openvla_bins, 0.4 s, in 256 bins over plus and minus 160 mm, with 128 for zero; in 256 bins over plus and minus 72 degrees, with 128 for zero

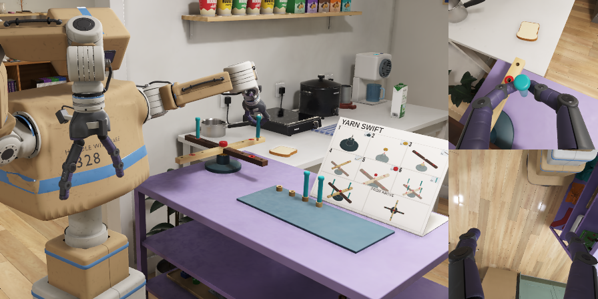R -262 63 1047, -2 95 30, 55 -24 80, 126, tips 0 -74 146, 0 74 147. L 139 -111 2113, 21 52 83, 94 14 -33, 9, tips 0 12 145, 0 -13 146. Base. Camera 705, 1 -95 -30

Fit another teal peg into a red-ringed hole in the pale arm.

128 128 128 128 128 128 255 128 128 128 128 128 128 112 113 160 129 113 124 0 128 128 128 128 128 128 128 128 128
